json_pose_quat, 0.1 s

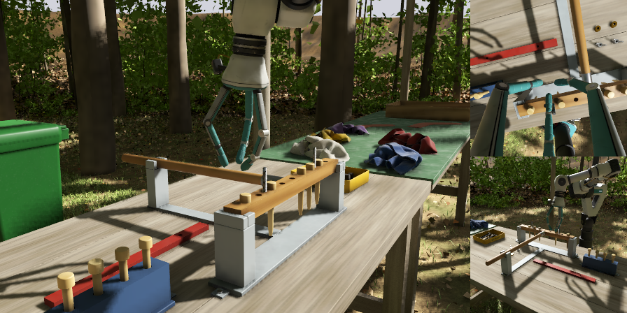R 400 -540 189, 8 -14 -99, -99 8 -9, 30, tips 0 -21 200, 18 11 199, -18 11 199. Base. Camera 636 206 369, -29 -93 -21, -95 30 -1
{"arm": {"position": [0.400, -0.540, 0.189], "rotation": [0.016, 0.675, -0.733, 0.078], "gripper": 0.030, "thumb": [0.000, -0.021, 0.200], "index": [0.018, 0.011, 0.199], "middle": [-0.018, 0.011, 0.199]}, "base": [0.000, 0.000, 0.000]}

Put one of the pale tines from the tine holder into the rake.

{"arm": {"position": [0.476, -0.482, 0.185], "rotation": [0.009, 0.718, -0.695, 0.038], "gripper": 0.029, "thumb": [0.000, -0.020, 0.199], "index": [0.018, 0.010, 0.199]}}
